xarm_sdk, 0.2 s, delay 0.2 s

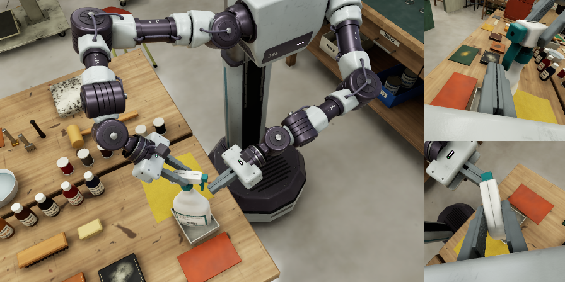R 397 -484 250, 43 56 -71, 80 -60 1, 23. L 434 -452 205, 12 -98 -18, -99 -13 0, 0. Camera 834 -592 1007, -54 23 -81, 46 89 -6
right.set_servo_cartesian([397.5, -484.3, 250.3, 179.2, -45.2, 53.6])
right.set_gripper_position(192)
left.set_servo_cartesian([433.6, -451.7, 205.2, 178.9, -79.8, -81.7])
left.set_gripper_position(0)

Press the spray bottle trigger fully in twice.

right.set_servo_cartesian([397.5, -482.0, 246.3, 180.0, -44.7, 53.1])
right.set_gripper_position(11)
left.set_servo_cartesian([420.1, -470.9, 204.6, 178.9, -79.7, -81.7])
left.set_gripper_position(1)
